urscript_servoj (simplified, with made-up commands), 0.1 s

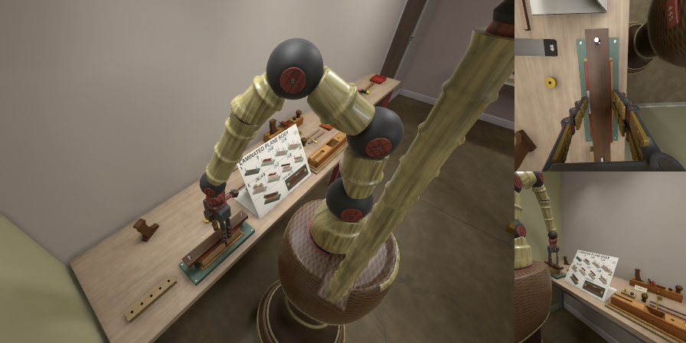R joints -21 2 45 109 0 24 -57, 414 146 106, 0 0 -100, -98 21 0, 51. Torso joints 348. Base. Camera 50 516 914, 36 -63 -69, -86 -51 2
servoj([-0.3643, 0.0369, 0.7811, 1.9016, -0.0076, 0.4214, -0.9868])
rq_move(156)
set_torso([0.348])
set_base([0.000, 0.000, 0.0000])

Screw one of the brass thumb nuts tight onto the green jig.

servoj([-0.3602, 0.0273, 0.7803, 1.9099, 0.0081, 0.4197, -1.0053])
